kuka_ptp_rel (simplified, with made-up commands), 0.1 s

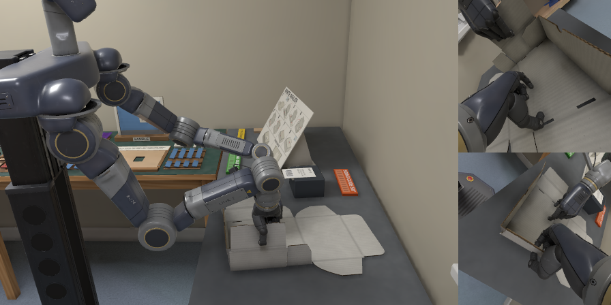R joints -6 32 9 79 14 -109 -83, 484 -166 90, 0 -33 -95, 5 94 -33, 0, tips 18 36 107, 19 52 107, 7 45 63, -10 44 58, -21 41 51. L joints 19 50 -68 50 83 -65 -76, 524 34 10, 1 -2 -100, 3 100 -2, 40, tips 15 -10 116, 15 -86 118, 6 -43 74, -10 -40 66, -21 -39 60. Torso joints 599. Base. Camera 353 -1031 749, 6 91 -40, 99 -9 -5

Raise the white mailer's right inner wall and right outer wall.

R: PTP_REL {A1 -1.41, A2 0.52, A3 -0.71, A4 0.57, A5 -0.52, A6 -0.46, A7 1.89}
R: SET_thumb({thumb_x 0.7, thumb_y 0.5, thumb_z -1.3})
R: SET_ring({ring_x 0.0, ring_y -0.1, ring_z -1.6})
L: GRIP(25.4)
